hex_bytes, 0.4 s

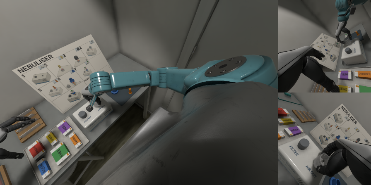R -231 480 281, 0 100 1, -87 -1 50, 33, tips 14 22 124, 25 69 124, 6 70 124. L -405 399 84, 1 94 34, -3 34 -94, 96, tips 15 12 123, 21 -106 124, 4 -106 125. Base. Camera 596, 0 82 57, 100 0 0

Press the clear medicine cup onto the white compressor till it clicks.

8028067F1800800800C8A7BB5EE8D08268EF8498048DB84E800800800800800800000800800800800800800800800800800800800
